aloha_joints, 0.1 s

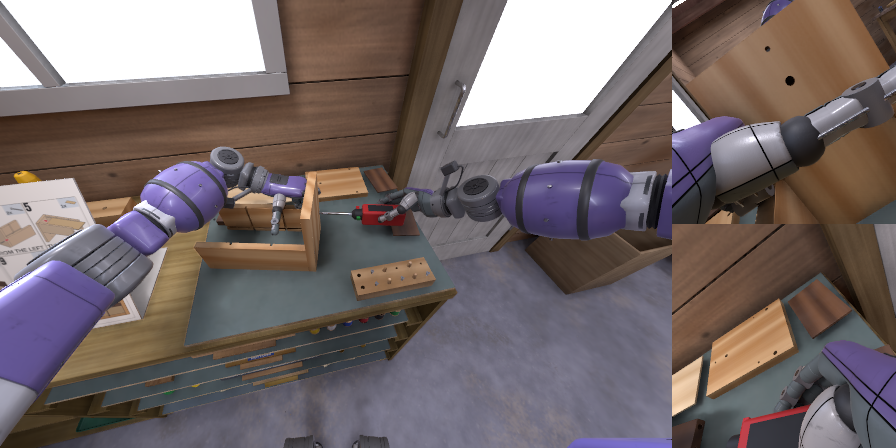R joints -66 130 57 91 156 -10 20, 566 -112 90, -8 89 -45, 91 -12 -40, 34, tips 0 21 122, 21 67 124, 4 73 125, -12 77 122. L joints 81 28 -55 56 118 -72 -84, 568 70 71, -1 -42 -91, 1 91 -42, 10, tips 123 -19 41, 20 -43 57, 6 -45 58, -11 -52 75. Torso joints 440. Base. Head 0 49. Camera 160 0 500, 66 0 -75, 0 -100 0
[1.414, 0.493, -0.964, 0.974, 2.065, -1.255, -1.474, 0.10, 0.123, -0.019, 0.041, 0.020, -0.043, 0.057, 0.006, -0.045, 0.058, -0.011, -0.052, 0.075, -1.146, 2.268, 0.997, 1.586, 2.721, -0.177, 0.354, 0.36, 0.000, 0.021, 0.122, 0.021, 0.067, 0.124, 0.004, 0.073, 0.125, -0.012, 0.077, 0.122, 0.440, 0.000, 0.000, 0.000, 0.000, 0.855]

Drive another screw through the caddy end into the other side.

[1.411, 0.472, -0.977, 0.959, 2.047, -1.243, -1.480, 0.11, 0.124, -0.019, 0.041, 0.020, -0.044, 0.058, 0.006, -0.045, 0.060, -0.011, -0.052, 0.075, -1.144, 2.284, 0.996, 1.588, 2.724, -0.179, 0.361, 0.20, 0.011, 0.057, 0.111, 0.020, 0.051, 0.119, 0.004, 0.060, 0.122, -0.012, 0.070, 0.121, 0.439, 0.000, 0.000, 0.000, -0.002, 0.852]
